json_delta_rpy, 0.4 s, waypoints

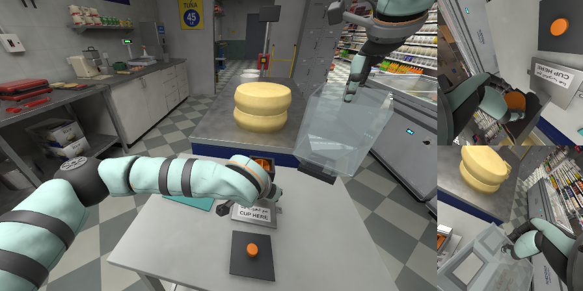R 550 -252 413, -14 10 -99, 82 -54 -17, 0, tips 13 34 104, 18 43 104, 3 43 104. L 519 -94 170, 81 8 -57, 16 92 35, 37, tips 14 -13 104, 18 -62 105, 3 -63 105. Base. Head 3 23. Camera 192 3 529, 82 5 -56, 5 -100 -1

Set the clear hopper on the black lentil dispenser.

{"right": {"position": {"x": -1.6, "y": 0.6, "z": 1.8}, "rotation": {"roll": 0.1, "pitch": 0.1, "yaw": 0.0}, "thumb": {"thumb_x": 6.5, "thumb_y": 42.0, "thumb_z": -32.9}, "index": {"index_x": -2.4, "index_y": -27.2, "index_z": -19.5}, "middle": {"middle_x": 1.3, "middle_y": -12.7, "middle_z": -7.7}}, "left": {"position": {"x": 0.3, "y": -0.3, "z": -0.2}, "rotation": {"roll": 0.0, "pitch": 0.1, "yaw": 0.1}, "grip": 0.48, "thumb": {"thumb_x": 0.3, "thumb_y": 1.2, "thumb_z": 0.0}, "index": {"index_x": -0.3, "index_y": -0.9, "index_z": 0.0}, "middle": {"middle_x": 0.1, "middle_y": -1.0, "middle_z": 0.0}}, "base": {"forward": -0.4, "left": 0.1, "turn_left": 0.0}, "head": {"pan": -0.1, "tilt": 0.1}}
